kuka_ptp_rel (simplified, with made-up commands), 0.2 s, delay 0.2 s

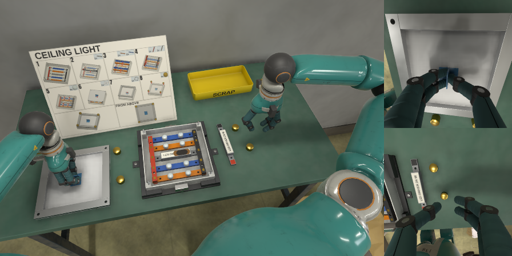R joints 125 89 -69 128 -67 96 -7, 400 -232 108, -1 -1 -100, -24 -97 1, 24, tips 0 -21 145, 12 20 146, -12 20 147. L joints 114 88 -79 99 -77 91 23, 513 345 22, -10 1 -100, 97 -24 -10, 0, tips 0 6 145, 12 -7 146, -12 -6 146. Torso joints 312. Base. Camera 65 158 738, 53 -25 -81, -41 -91 1

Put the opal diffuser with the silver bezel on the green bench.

R: GRIP(23.8)
L: PTP_REL {A1 -0.06, A2 -0.02, A3 -0.02, A4 0.04, A5 -0.03, A6 -0.08, A7 0.04}
L: GRIP(5.5)
L: SET_thumb({thumb_x 0.0, thumb_y 2.8, thumb_z 0.4})
L: SET_index({index_x 0.0, index_y -3.6, index_z 0.3})
L: SET_middle({middle_x 0.0, middle_y -3.6, middle_z 0.4})
